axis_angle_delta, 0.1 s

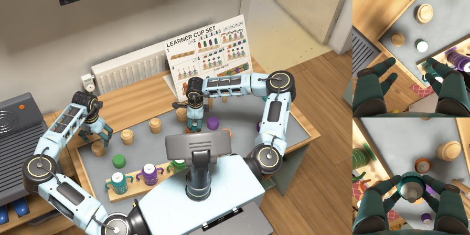R 459 -215 143, 1 -1 -100, 85 -53 1, 38, tips 19 -26 130, 19 28 131, -19 28 131, -19 -27 131. L 530 172 207, -1 -1 -100, -66 -75 1, 60, tips 18 38 131, 19 -39 131, -19 -38 131, -19 38 131. Base. Camera -318 223 1403, 54 -24 -81, -45 -89 -3

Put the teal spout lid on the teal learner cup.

right position: -1.3 6.6 1.2; rotation: 0.03 0.01 1.00 17.0; gripper: 2.4; thumb: -0.1 2.0 -0.7; index: 0.0 -3.4 -1.5; middle: 0.0 -3.4 -1.5; ring: 0.0 3.4 -1.4
left position: 3.3 4.6 0.2; rotation: 0.03 -0.02 1.00 19.4; gripper: 6.0; index: 0.0 0.0 0.0; middle: 0.0 -0.1 0.0; ring: 0.0 0.0 0.0
base: 0.0 0.0 0.0
